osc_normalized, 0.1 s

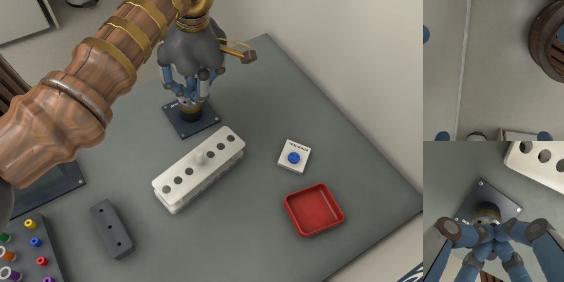R 636 -141 122, 0 -1 -100, -91 -42 0, 4, tips 0 -11 176, 12 1 176, -1 12 176, -13 -1 176. L 467 357 110, 0 0 -100, 0 -100 0, 195, tips 0 110 179, 110 0 179, 0 -110 179, -110 0 179. Base. Camera 688 -595 688, -1 50 -86, 100 6 2

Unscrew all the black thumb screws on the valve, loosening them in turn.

[0.000, 0.000, 0.000, 0.011, 0.000, 0.298, 1.00, 0.000, 0.000, 0.000, 0.000, 0.000, 0.000, 0.000, 0.000, 0.000, 0.000, 0.000, 0.000, 0.000, 0.000, 0.000, 0.000, 0.000, 0.000, -1.00, 0.000, 0.000, 0.000, 0.000, 0.000, 0.000, 0.000, 0.000, 0.000, 0.000, 0.000, 0.000, 0.000, 0.000, 0.000]
